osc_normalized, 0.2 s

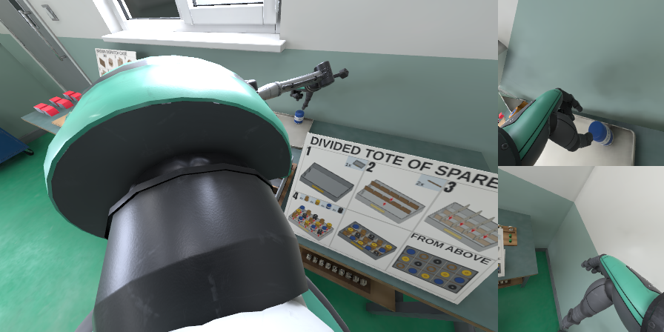R 418 -310 527, 0 0 -100, 100 0 0, 96, tips 15 -12 123, 21 106 124, 4 106 125, -13 107 122, -28 104 102. L 501 692 109, 1 18 -98, -5 -98 -18, 29, tips 15 -16 125, 15 -78 125, 6 -43 74, -10 -40 66, -22 -39 59. Base. Head 71 48. Camera 62 74 532, 15 63 -76, 94 -33 -8

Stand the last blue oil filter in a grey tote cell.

[0.000, 0.000, 0.000, 0.000, 0.000, 0.000, -1.00, 0.000, 0.000, 0.000, 0.000, 0.000, 0.000, 0.000, 0.000, 0.000, 0.000, 0.000, 0.000, 0.000, 0.000, 0.000, 0.010, -0.021, -0.123, 0.000, 0.000, 0.000, 0.24, 0.000, 0.000, 0.000, 0.000, 0.000, 0.000, 0.000, 0.000, 0.000, 0.000, 0.000, 0.000, 0.000, 0.000, 0.000, 0.000, 0.000, 0.000, 0.000, 0.000]
